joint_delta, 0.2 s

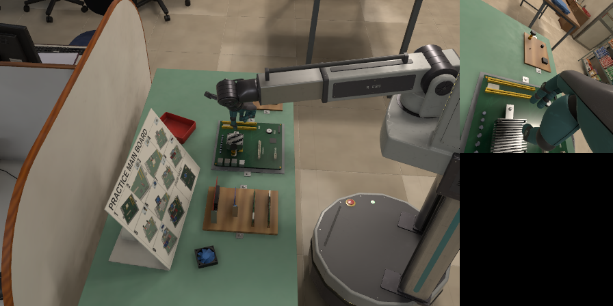R joints -29 85 179 -27 -105 125, 623 221 105, 1 5 -100, -14 -99 -5, 36, tips 15 22 122, 24 73 123, 7 74 122, -9 32 78, -18 32 70. Torso joints 688. Base. Camera 96 1384 1228, 31 -63 -71, -90 -44 0

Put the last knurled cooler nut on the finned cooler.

R535496457440603322501t500500500m500500500r500500499l500500501 B500500500
